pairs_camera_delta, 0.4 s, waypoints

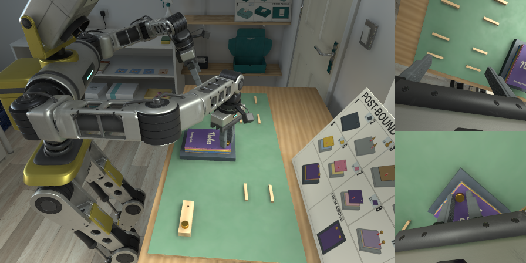R 94 32 908, 1 82 58, -68 43 -60, 25. L 3 -214 1087, 36 75 56, 3 58 -81, 110. Base. Camera 615, -2 -81 -58

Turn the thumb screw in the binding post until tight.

R: position x=+1 y=+0 z=+0 rotation rx=-0.4 ry=-45.3 rz=-32.5 | base forward=+0 left=+0 turn_left=+0.0
